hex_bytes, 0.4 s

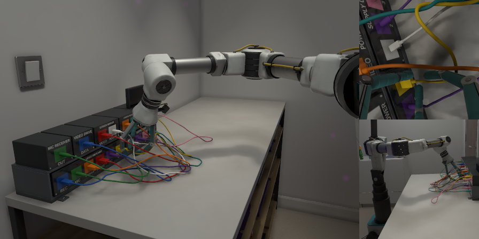R -171 348 929, -39 86 33, 19 42 -89, 21, tips 0 -19 200, 14 8 199, -14 8 199. Base. Camera 393, 0 25 97, 100 1 0

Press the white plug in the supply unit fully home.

80C8077E76E48E16B6E49800800800800800800800800800800800800
